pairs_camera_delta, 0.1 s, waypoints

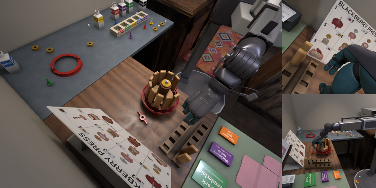R 193 90 512, -9 53 84, -76 51 -41, 28, tips 15 26 122, 23 69 123, 6 69 123, -8 32 78, -18 32 71. Base. Camera 641, 10 -52 -85

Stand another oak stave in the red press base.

position x=+6 y=+68 z=-20 rotation rx=-0.9 ry=+0.8 rz=+1.4 grip=+1 thumb thumb_x=+0 thumb_y=-1 thumb_z=+0 index index_x=+0 index_y=+0 index_z=+0 middle middle_x=+0 middle_y=+0 middle_z=+0 ring ring_x=+0 ring_y=+0 ring_z=-1 little little_x=+0 little_y=+0 little_z=+0 | base forward=+0 left=+0 turn_left=+0.0
